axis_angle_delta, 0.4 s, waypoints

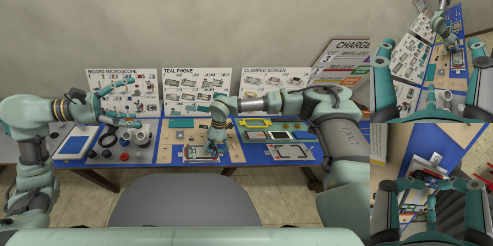R 406 -145 44, -27 -1 -96, -96 -1 27, 28, tips 0 -22 133, 19 11 132, -19 11 132. L 404 169 331, 36 -90 -26, -92 -38 3, 142, tips 0 82 147, 71 -41 147, -71 -41 147. Base. Head 0 49. Camera 104 1 599, 66 0 -75, 0 -100 0

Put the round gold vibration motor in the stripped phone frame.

right position: -0.4 -0.1 -0.8; rotation: 0.16 0.01 0.99 0.1; gripper: 2.8; thumb: 0.0 -0.1 0.0; index: 0.0 0.0 0.0; middle: 0.0 0.0 0.0
left position: 0.0 0.0 0.0; rotation: 0.42 -0.91 -0.03 0.1
base: 0.0 0.0 0.0
head: -0.1 -0.1
